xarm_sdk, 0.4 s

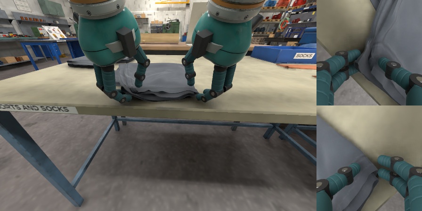R 442 -83 29, 47 -1 -88, -73 -56 -38, 26, tips 0 -22 146, 12 21 146, -12 21 147. L 426 74 31, 46 -1 -89, 68 -64 36, 26, tips 0 22 146, 12 -21 147, -12 -21 147. Base. Head 2 32. Camera 185 3 133, 85 3 -53, 3 -100 0
right.set_servo_cartesian([441.7, -83.0, 28.6, -156.5, -15.8, -59.2])
right.set_gripper_position(175)
right.move_thumb(0.0, -22.2, 145.6)
right.move_index(11.5, 20.6, 146.5)
right.move_middle(-11.5, 20.9, 147.1)
left.set_servo_cartesian([425.8, 73.8, 30.6, 157.6, -16.7, 53.4])
left.set_gripper_position(174)
left.move_thumb(0.0, 22.1, 145.7)
left.move_index(11.5, -20.8, 147.0)
left.move_middle(-11.5, -20.7, 146.9)
base.move(0.0, 0.0, 0.0)
head.move(1.9, 32.0)

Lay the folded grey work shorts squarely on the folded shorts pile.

right.set_servo_cartesian([432.6, -89.4, 28.3, -159.0, -14.4, -58.5])
right.set_gripper_position(191)
right.move_thumb(0.0, -22.4, 145.6)
right.move_index(11.5, 22.6, 146.5)
right.move_middle(-11.5, 21.9, 147.0)
left.set_servo_cartesian([417.0, 81.6, 29.3, 159.9, -14.9, 52.8])
left.set_gripper_position(190)
left.move_thumb(0.0, 22.3, 145.7)
left.move_index(11.5, -21.8, 147.0)
left.move_middle(-11.5, -22.7, 146.9)
